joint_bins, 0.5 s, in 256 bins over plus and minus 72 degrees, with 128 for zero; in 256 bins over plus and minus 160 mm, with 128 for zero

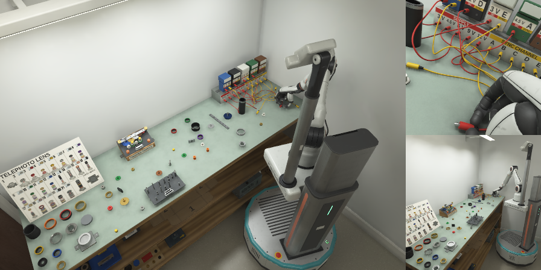R joints 30 38 103 46 53 -113, 607 -132 817, -11 22 -97, 89 47 1, 0, tips 25 52 154, 26 78 156, 9 62 91, -14 58 81, -31 59 73. Torso joints 515. Base. Camera -741 688 2110, 69 -11 -72, -23 -97 -7

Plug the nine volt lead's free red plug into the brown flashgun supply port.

128 126 128 125 130 130 1 127 118 131 127 137 131 128 128 129 128 128 129 127 127 129 128 128 128 128
